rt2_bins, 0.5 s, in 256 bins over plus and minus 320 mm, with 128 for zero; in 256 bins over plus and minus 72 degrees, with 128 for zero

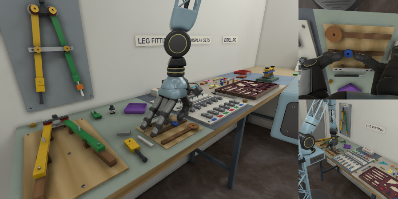R 470 113 24, 0 0 -100, 9 100 0, 31, tips 0 -28 158, 30 124 157, 0 26 160, -30 124 158. Camera 140 532 297, 71 -63 -33, -67 -74 -4

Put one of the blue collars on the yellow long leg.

0 128 128 126 128 128 128 208 128 129 128 128 128 128 128 127 128 128 128 128
